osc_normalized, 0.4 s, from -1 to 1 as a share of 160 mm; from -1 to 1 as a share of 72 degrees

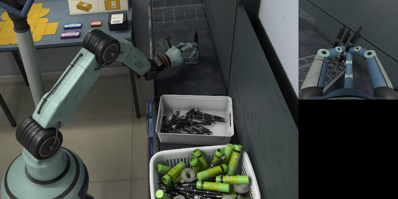R 561 538 88, 86 52 4, 52 -86 -2, 7, tips 0 -17 147, 8 6 145, -5 6 146. Base. Camera 436 -744 1012, -6 72 -69, 100 1 -8

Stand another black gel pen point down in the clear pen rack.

[0.007, 0.003, -0.033, -0.003, 0.011, 0.000, 1.00, 0.000, 0.000, 0.000, 0.000, 0.000, 0.000, 0.000, 0.000, 0.000, 0.000, 0.000, 0.000]
